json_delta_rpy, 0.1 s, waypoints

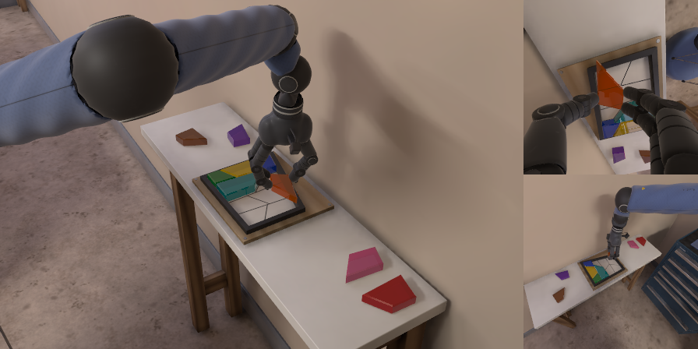R 453 -789 93, 10 12 -99, -48 87 6, 38, tips 0 -31 176, 15 30 178, -15 29 178. Base. Camera -515 -1110 820, 76 29 -58, 33 -94 -3

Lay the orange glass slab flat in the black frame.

{"arm": {"position": {"x": 14.1, "y": 7.2, "z": -0.1}, "rotation": {"roll": 1.6, "pitch": 1.4, "yaw": -11.8}, "grip": 0.15, "thumb": {"thumb_x": 0.0, "thumb_y": 24.1, "thumb_z": -8.1}, "index": {"index_x": 0.0, "index_y": -19.0, "index_z": -6.0}, "middle": {"middle_x": 0.0, "middle_y": -19.0, "middle_z": -6.0}}, "base": {"forward": 0.1, "left": 0.0, "turn_left": 0.0}}
